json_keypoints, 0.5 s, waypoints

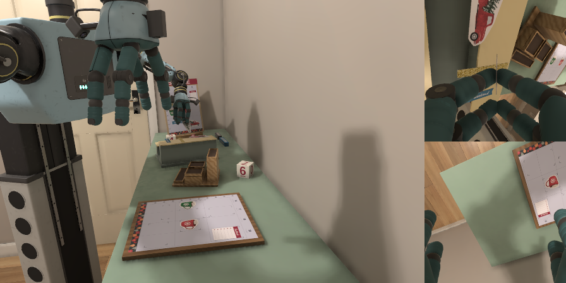R 400 -281 323, 0 0 -100, 0 100 0, 112, tips 19 -66 131, 19 66 131, -19 66 131, -19 -66 131. L 196 432 166, 21 -57 -79, 59 -57 57, 0, tips 19 7 130, 19 -5 130, -19 -3 130, -19 8 130. Base. Camera 597 -616 367, -24 94 -26, 97 24 -3
{"right": {"points": [400.0, -280.9, 442.6, 399.8, -346.9, 322.7, 399.9, -215.2, 322.5], "thumb": [18.6, -65.8, 131.2], "index": [18.6, 65.7, 131.2], "middle": [-18.6, 65.7, 131.2], "ring": [-18.6, -65.7, 131.2]}, "left": {"points": [170.1, 500.5, 260.8, 201.6, 426.2, 171.4, 189.8, 437.6, 160.0], "thumb": [18.7, 6.9, 129.6], "index": [18.6, -4.6, 130.4], "middle": [-18.6, -3.3, 130.2], "ring": [-18.6, 7.7, 130.2]}, "base": [0.0, 0.0, 0.000]}

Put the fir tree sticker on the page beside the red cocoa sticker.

{"right": {"points": [400.7, -281.3, 442.2, 400.6, -347.1, 322.2, 400.7, -215.4, 322.3]}, "left": {"points": [344.9, 363.9, 295.5, 386.9, 315.7, 193.5, 369.4, 322.1, 185.3], "thumb": [18.7, -0.8, 126.0], "index": [18.6, 9.9, 122.7], "middle": [-18.6, 10.6, 123.1], "ring": [-18.6, -6.7, 122.8]}, "base": [-0.2, 0.1, 0.000]}
